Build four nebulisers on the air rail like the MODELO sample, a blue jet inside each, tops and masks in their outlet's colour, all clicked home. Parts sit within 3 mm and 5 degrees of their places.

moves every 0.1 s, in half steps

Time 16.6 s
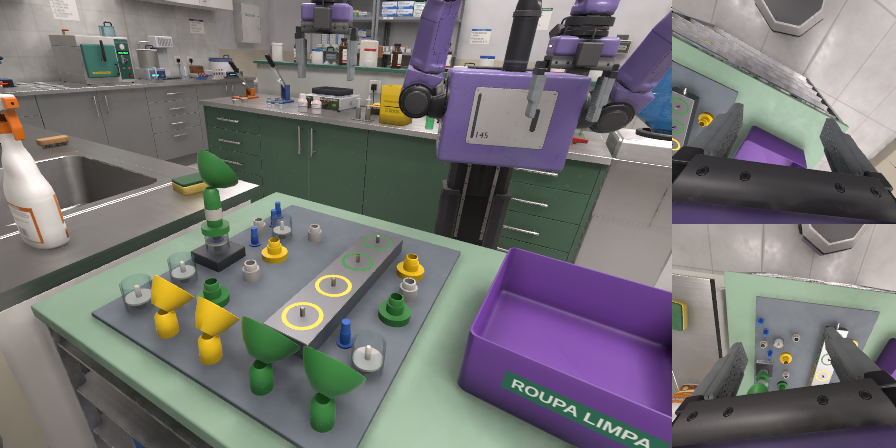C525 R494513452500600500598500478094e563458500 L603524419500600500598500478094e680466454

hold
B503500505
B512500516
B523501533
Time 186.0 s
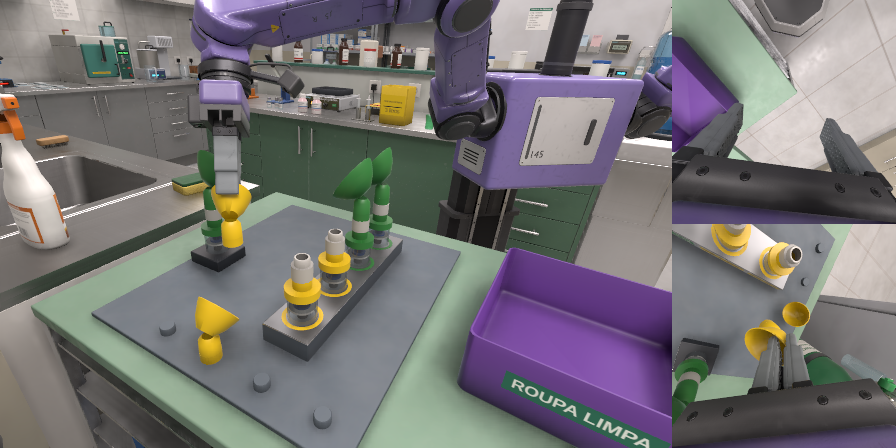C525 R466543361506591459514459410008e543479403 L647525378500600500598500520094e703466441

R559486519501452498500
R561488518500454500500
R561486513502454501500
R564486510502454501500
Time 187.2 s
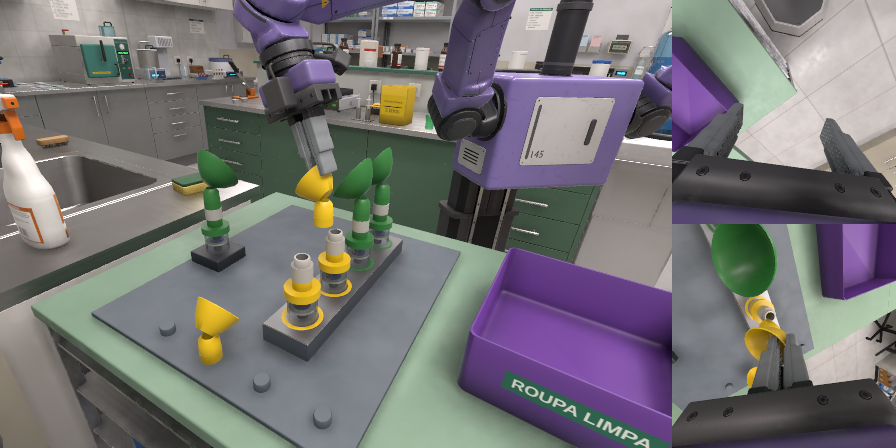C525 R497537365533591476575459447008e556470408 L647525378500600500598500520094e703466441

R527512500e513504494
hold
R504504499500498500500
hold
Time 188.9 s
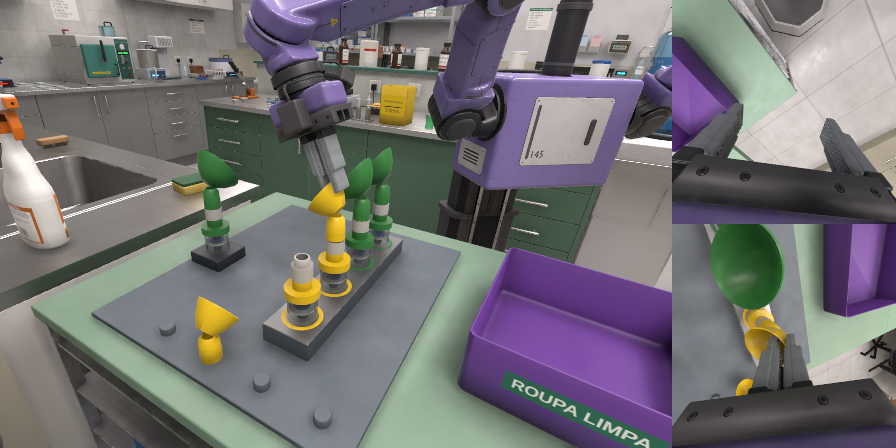C525 R501543365535591480579460453008e557472406 L647525379500600500598500520094e703466441

R499510497
R499518496
R498526493
R497532491
hold
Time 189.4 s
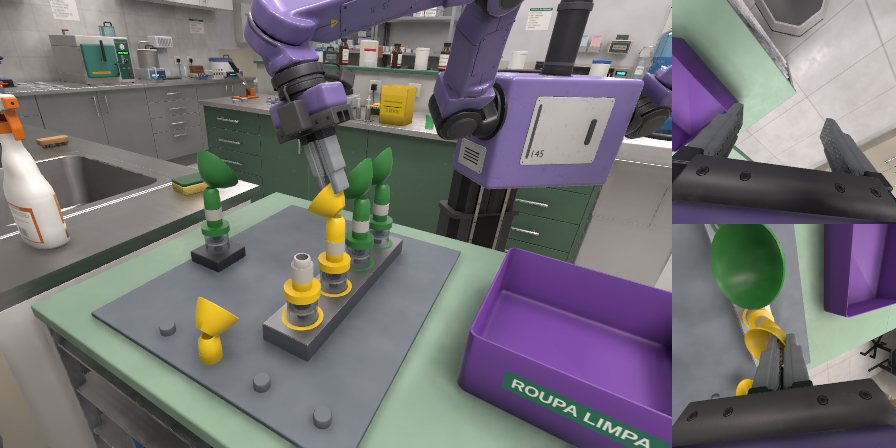C525 R501543366535591479579460454008e556472406 L648524379500600500598500520094e703466441

R497532491
hold
hold
R499520496
R501510498e512502495
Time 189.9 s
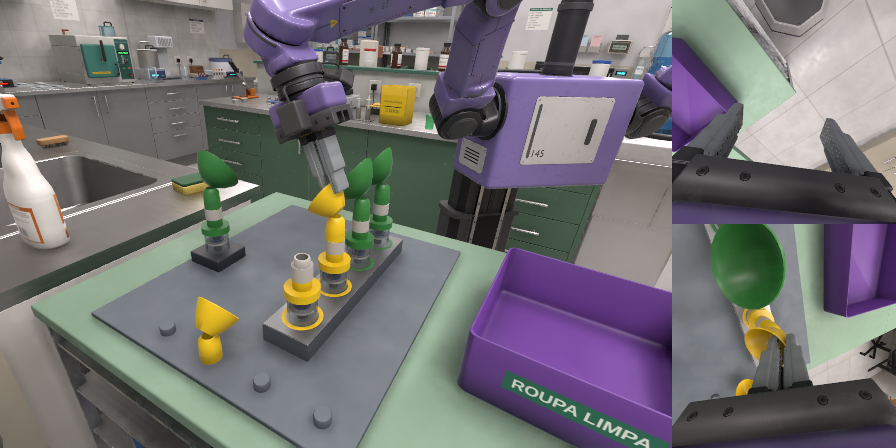C525 R501543366535591479579459454008e556472406 L648524380500600499598500520094e703466441

R502502501
R502496501
hold
hold
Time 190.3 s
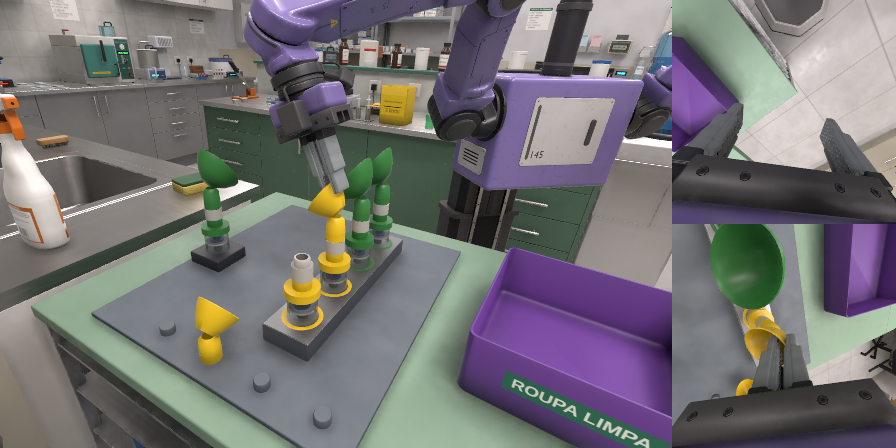C525 R501543365535592480579460453008e558472406 L647525378500600500598500520094e703466441

hold
hold
R501496503501498498521
hold
hold
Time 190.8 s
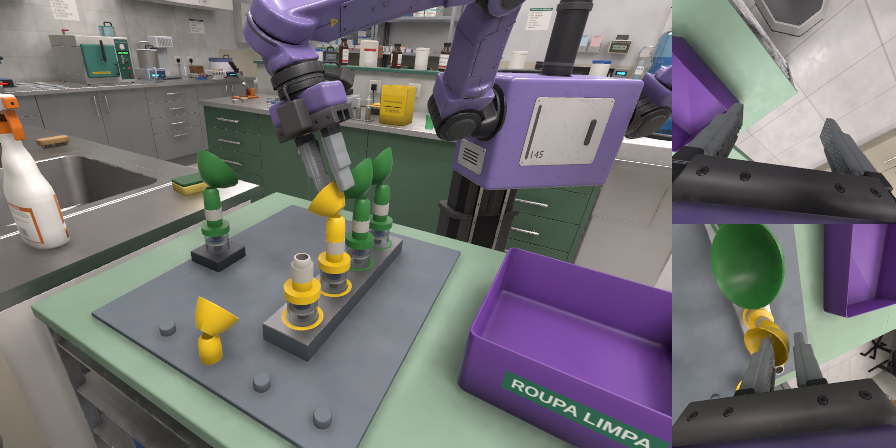C525 R501543366535591480579459454029e557472406 L647524378500600500598500520094e703466441

hold
R500498500
R493480502502502501500
R484462505500506500500
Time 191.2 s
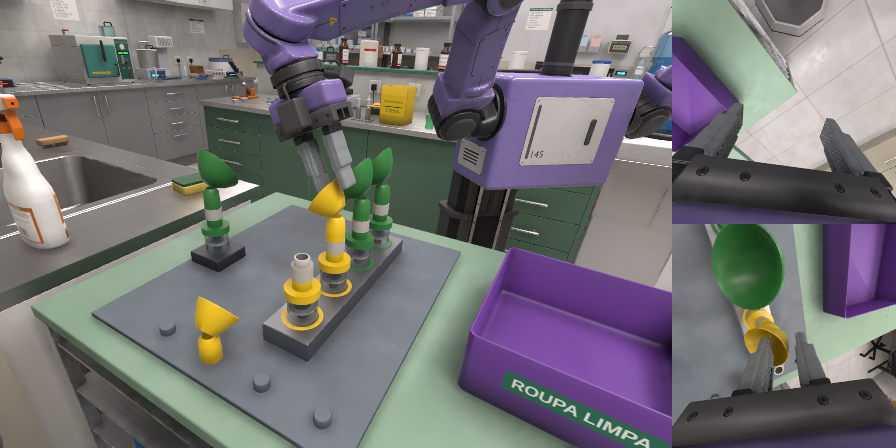C525 R501542366535591480579459454029e557472406 L647525378500600500598500520094e703466441

R471454499500518500500
R463460490500530500503
R461476477500540500500e488504498
R461490471500546500500e495508490
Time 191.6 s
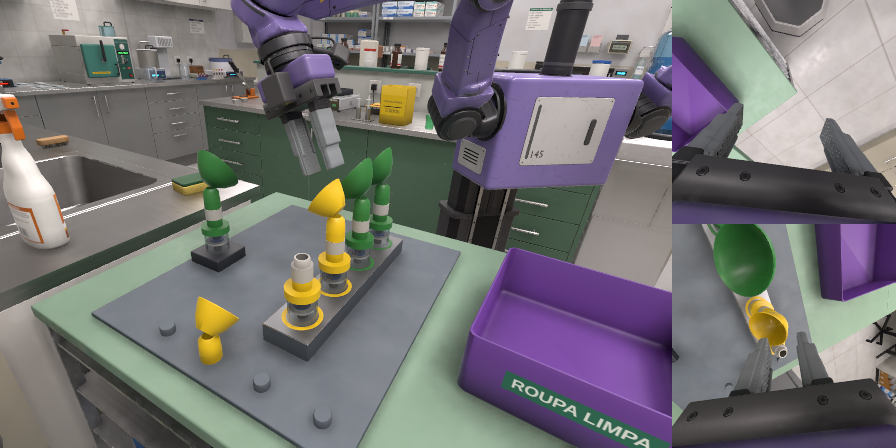C525 R495535365532591476572459443032e554470409 L647524379500600500598500520094e703466441

R464498467500550500500e499512485
R464500467499550502500
R464500467499550502500
R464500469499548502500
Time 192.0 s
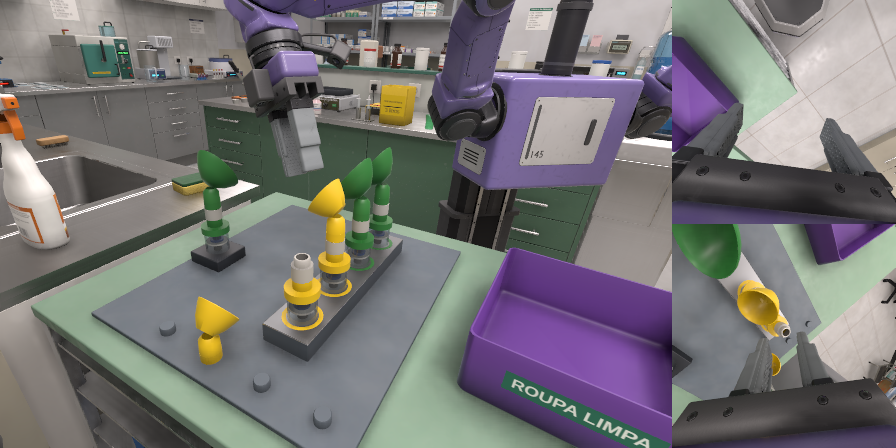C525 R489535359524592468553460425032e554472406 L647525378500600500598500520094e703466441

R464500469498548499500
R464500469498548499500
R464500469500550500500e504516480
R464500469499550502500e506518477
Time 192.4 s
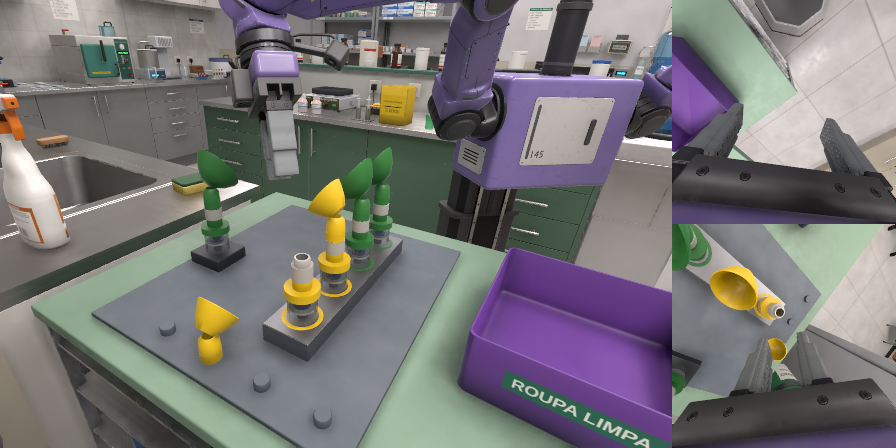C525 R483535354514591462530459414032e553474404 L647524378500600500598500520094e703466441

R464498469499550502500e506520477
R464498469499548502500e504520480
R463498471499548502500e502520480
R462500473500548500500e500522479
